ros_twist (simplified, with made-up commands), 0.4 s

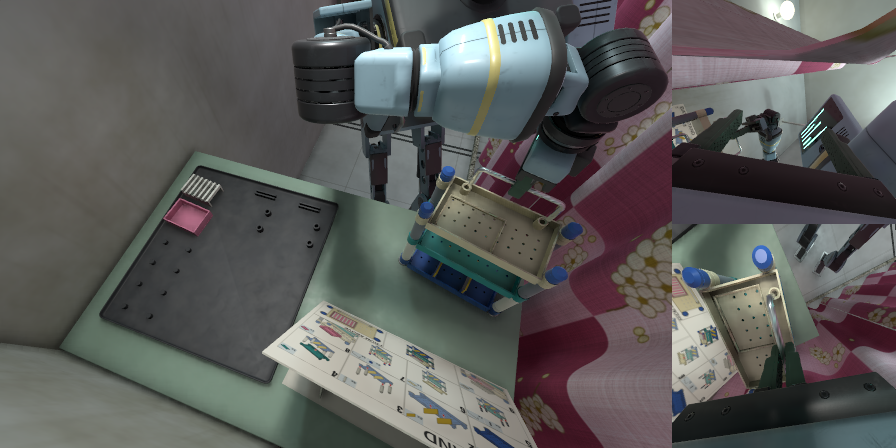R 455 -42 296, 0 0 -100, -71 71 0, 6. L 252 223 224, 55 -24 80, -81 9 58, 110. Base. Camera 682 -383 741, -45 6 -89, 20 98 -3

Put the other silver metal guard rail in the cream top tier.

right_twist: {linear: {x: -0.007, y: 0.000, z: -0.009}, angular: {x: 0.01, y: 0.00, z: 0.00}}
right_gripper: {position: 0.000}
left_twist: {linear: {x: 0.000, y: 0.000, z: 0.000}, angular: {x: 0.00, y: 0.00, z: 0.00}}
left_gripper: {position: 0.110}
cmd_vel: {linear: {x: 0.000, y: 0.000}, angular: {z: 0.000}}
